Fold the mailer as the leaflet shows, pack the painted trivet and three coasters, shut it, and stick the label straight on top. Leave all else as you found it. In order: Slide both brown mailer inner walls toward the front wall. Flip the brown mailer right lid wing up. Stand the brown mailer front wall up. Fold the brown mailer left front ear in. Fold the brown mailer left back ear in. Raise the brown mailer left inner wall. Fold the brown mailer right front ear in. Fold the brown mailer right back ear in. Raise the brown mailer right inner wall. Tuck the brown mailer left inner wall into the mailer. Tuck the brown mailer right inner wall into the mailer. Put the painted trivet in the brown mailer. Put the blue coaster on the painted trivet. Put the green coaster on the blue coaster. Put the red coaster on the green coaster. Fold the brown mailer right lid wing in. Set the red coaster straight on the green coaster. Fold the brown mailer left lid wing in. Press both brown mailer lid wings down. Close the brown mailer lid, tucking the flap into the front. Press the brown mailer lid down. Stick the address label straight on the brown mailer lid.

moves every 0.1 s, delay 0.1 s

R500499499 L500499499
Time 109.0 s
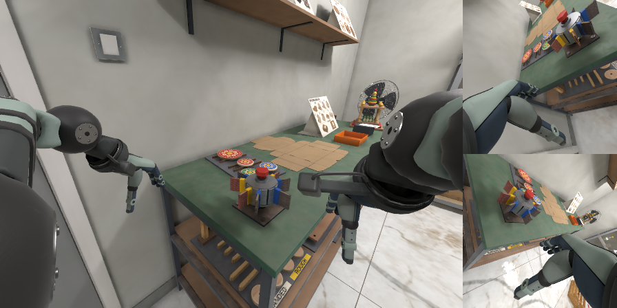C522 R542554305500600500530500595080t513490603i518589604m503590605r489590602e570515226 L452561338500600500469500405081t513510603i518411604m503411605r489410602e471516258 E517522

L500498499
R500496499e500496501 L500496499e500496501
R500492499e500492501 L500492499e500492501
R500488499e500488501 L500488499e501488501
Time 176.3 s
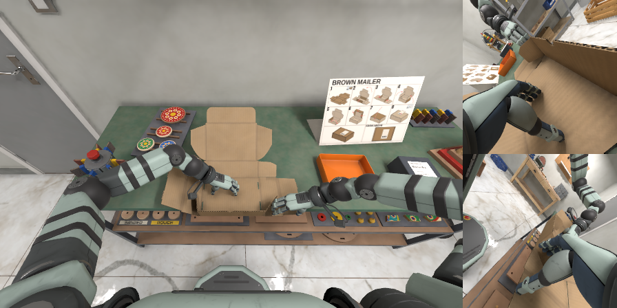C552 R548659309483599500401483501077t512494605i518585606m504585605r490584602e615567275 L493664330504600501400504501078t512507604i518416605m503416605r489415602e413602298 E500552

R479501521r498501500 Lm498493501
R477502518500501500500r499500500 Lt500490502m497492501
R477503513 L498514499
R477503503r501500500
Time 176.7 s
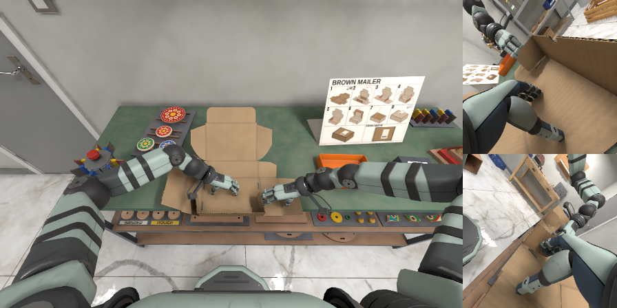C552 R539659318483599500401483502077t512494605i517584606m504584605r489585602e608568284 L493664330504600501400504501078t513507604i518416605m504416605r489415602e413602298 E500552

R478504490i500501499
R480504482e497508503 L498514498t499490502
R483504481
Ri501502499 L499513498
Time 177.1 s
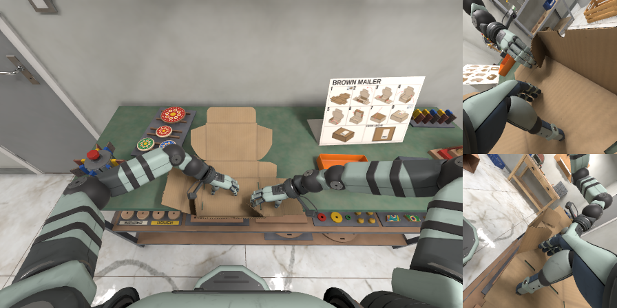C552 R530660315483599500401483502076t512494605i517583606m504584605r490585602e605570288 L493663330504600501400504501078t513506604i518416605m503415606r489415602e413602298 E500552

R503501503i501502499 Lm497494500
R514499515
R523496522 Lt499491502m497495500
R527492522500506499500
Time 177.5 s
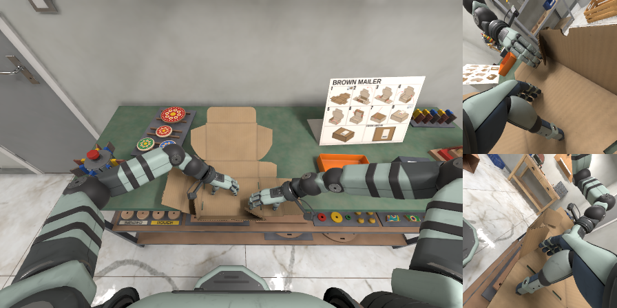C552 R530661315483599500402483502077t512494605i518585605m504584605r490585602e605570288 L493663330504600501400504501078t513505605i518416605m503414606r489415602e413602298 E500552

R527487517500518498500i500500501 Lm498496500
R526483513499526498500
R526481511499529498500i500499501
R523483512498528500500 Lm498497500
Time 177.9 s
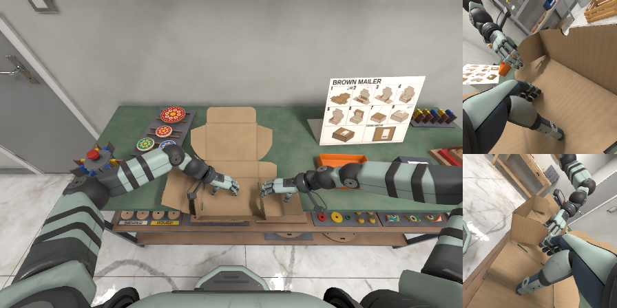C552 R541655322485599503404485524078t512494605i518586605m504584605r490585602e612567279 L493663330504600501400504501078t513505605i518416605m503414605r489415602e413602297 E500552

R518487513496525503500 L499513498t499491501
R513490512495523506500
R509492511494523508500 L498514498t499491501
R506493511494523508500
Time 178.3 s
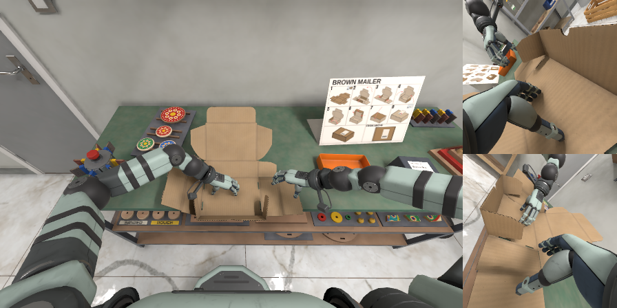C552 R549649327483598504421483559077t512494605i518584606m504584605r490585602e618567269 L493664330504600501400503501079t513506604i518416605m503415605r489415602e413602298 E500552

R503493511495522507500e505507491 Lm499497501
R500494511495522507500
R498496511494523508500
R497496514494523508500 Lt499489501
